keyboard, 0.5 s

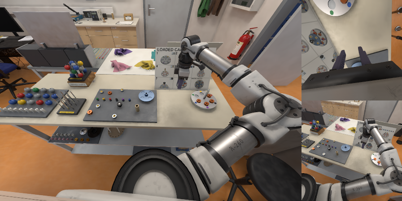R 173 393 476, 0 100 0, -14 0 -99, 40. Base. Camera 546, 0 75 66, 100 0 0

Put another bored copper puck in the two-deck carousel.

> a116 f17 w14 e3
